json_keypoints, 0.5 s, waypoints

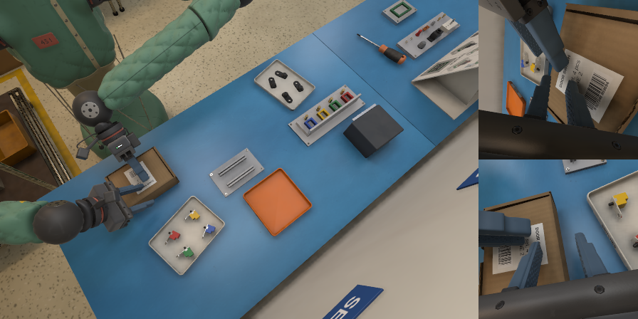R 822 -55 971, 0 71 -70, 100 0 -1, 45. L 775 -27 979, 78 0 -63, -63 0 -78, 21. Base. Camera 1102 27 1692, -27 24 -93, 61 79 3
{"right": {"points": [822.2, -140.9, 1055.0, 789.5, -55.3, 971.1, 854.1, -55.4, 970.6]}, "left": {"points": [681.6, -26.7, 1054.5, 761.9, -26.7, 963.0, 787.7, -26.5, 994.9]}, "base": [0.0, 0.0, 0.000]}

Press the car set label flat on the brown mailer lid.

{"right": {"points": [822.0, -140.5, 1052.5, 789.8, -55.4, 967.9, 854.2, -55.5, 967.8]}, "left": {"points": [657.3, -27.4, 1054.0, 735.4, -27.0, 960.5, 762.6, -27.0, 992.8]}}
